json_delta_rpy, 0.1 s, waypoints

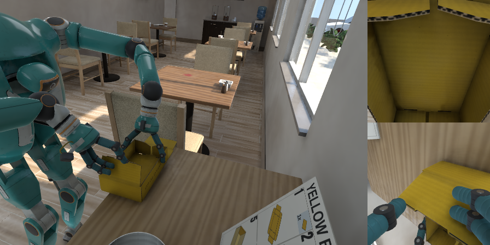R 506 -121 137, 63 22 -74, -75 -5 -66, 49, tips 0 -34 146, 12 33 146, -12 31 146. L 508 42 55, -1 -34 -94, 100 -1 -1, 126, tips 0 80 142, 12 -79 143, -12 -77 144. Base. Camera 818 -531 553, -24 84 -48, 95 30 6

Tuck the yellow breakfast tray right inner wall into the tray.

{"right": {"position": {"x": 0.0, "y": 0.0, "z": -2.0}, "rotation": {"roll": -0.1, "pitch": -0.1, "yaw": 0.1}, "thumb": {"thumb_x": 0.0, "thumb_y": -0.3, "thumb_z": -0.9}, "index": {"index_x": 0.0, "index_y": -0.3, "index_z": 0.0}, "middle": {"middle_x": 0.0, "middle_y": 1.6, "middle_z": 0.5}}, "left": {"position": {"x": -0.8, "y": -0.6, "z": -1.0}, "rotation": {"roll": 0.0, "pitch": -0.5, "yaw": -0.3}, "thumb": {"thumb_x": 0.0, "thumb_y": -15.5, "thumb_z": 6.1}, "index": {"index_x": 0.0, "index_y": 12.3, "index_z": 5.0}, "middle": {"middle_x": 0.0, "middle_y": 14.3, "middle_z": 4.9}}, "base": {"forward": -0.3, "left": 0.0, "turn_left": 0.0}}
